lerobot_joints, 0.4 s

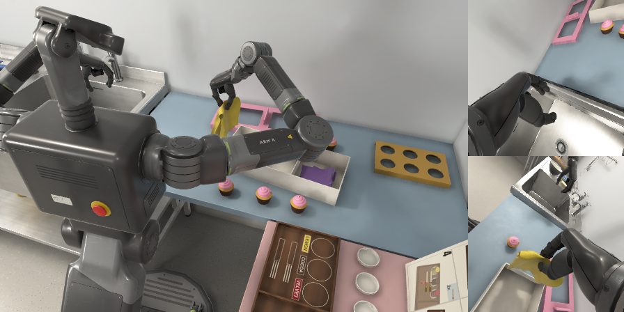R joints 81 57 -60 105 110 -80 -32, 420 -195 229, 1 0 -100, 17 99 0, 0, tips 15 29 124, 23 44 123, 7 44 124, -10 43 56, -22 42 51. L joints 57 62 -32 107 84 -82 -4, 461 289 205, 0 0 -100, -77 64 0, 50, tips 15 -15 125, 24 -79 126, 7 -80 125, -9 -40 66, -21 -39 60. Torso joints 319. Base. Camera -508 -469 857, 73 18 -66, 25 -97 1
{"right_j1.pos": 81.1, "right_j2.pos": 57.4, "right_j3.pos": -59.9, "right_j4.pos": 105.0, "right_j5.pos": 110.0, "right_j6.pos": -80.4, "right_j7.pos": -32.0, "right_grip.pos": 0, "right_thumb_x.pos": 15.1, "right_thumb_y.pos": 28.9, "right_thumb_z.pos": 123.6, "right_index_x.pos": 22.7, "right_index_y.pos": 43.9, "right_index_z.pos": 123.3, "right_middle_x.pos": 6.6, "right_middle_y.pos": 43.9, "right_middle_z.pos": 124.4, "right_ring_x.pos": -9.9, "right_ring_y.pos": 43.3, "right_ring_z.pos": 55.7, "right_little_x.pos": -21.8, "right_little_y.pos": 42.0, "right_little_z.pos": 50.9, "left_j1.pos": 56.7, "left_j2.pos": 61.5, "left_j3.pos": -32.3, "left_j4.pos": 107.4, "left_j5.pos": 84.2, "left_j6.pos": -82.4, "left_j7.pos": -3.7, "left_grip.pos": 52, "left_thumb_x.pos": 14.8, "left_thumb_y.pos": -14.5, "left_thumb_z.pos": 124.5, "left_index_x.pos": 23.8, "left_index_y.pos": -79.4, "left_index_z.pos": 125.7, "left_middle_x.pos": 6.5, "left_middle_y.pos": -79.6, "left_middle_z.pos": 125.4, "left_ring_x.pos": -9.5, "left_ring_y.pos": -40.2, "left_ring_z.pos": 66.0, "left_little_x.pos": -20.9, "left_little_y.pos": -38.7, "left_little_z.pos": 59.9, "t1.pos": 319.4, "forward.pos": 0.0, "left.pos": 0.0, "turn_left.pos": 0.0}

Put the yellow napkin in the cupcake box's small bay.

{"right_j1.pos": 77.5, "right_j2.pos": 68.0, "right_j3.pos": -55.9, "right_j4.pos": 98.8, "right_j5.pos": 115.9, "right_j6.pos": -86.8, "right_j7.pos": -46.2, "right_grip.pos": 0, "right_thumb_x.pos": 15.9, "right_thumb_y.pos": 34.8, "right_thumb_z.pos": 122.3, "right_index_x.pos": 22.4, "right_index_y.pos": 42.9, "right_index_z.pos": 123.0, "right_middle_x.pos": 6.0, "right_middle_y.pos": 42.1, "right_middle_z.pos": 123.4, "right_ring_x.pos": -10.3, "right_ring_y.pos": 42.9, "right_ring_z.pos": 55.6, "right_little_x.pos": -21.2, "right_little_y.pos": 41.3, "right_little_z.pos": 51.2, "left_j1.pos": 56.8, "left_j2.pos": 61.5, "left_j3.pos": -32.3, "left_j4.pos": 107.5, "left_j5.pos": 84.2, "left_j6.pos": -82.4, "left_j7.pos": -3.6, "left_grip.pos": 52, "left_thumb_x.pos": 15.0, "left_thumb_y.pos": -14.8, "left_thumb_z.pos": 124.5, "left_index_x.pos": 23.8, "left_index_y.pos": -79.5, "left_index_z.pos": 125.7, "left_middle_x.pos": 6.5, "left_middle_y.pos": -79.6, "left_middle_z.pos": 125.3, "left_ring_x.pos": -9.6, "left_ring_y.pos": -40.5, "left_ring_z.pos": 65.4, "left_little_x.pos": -20.6, "left_little_y.pos": -38.6, "left_little_z.pos": 59.9, "t1.pos": 319.4, "forward.pos": 0.1, "left.pos": -0.1, "turn_left.pos": 0.0}
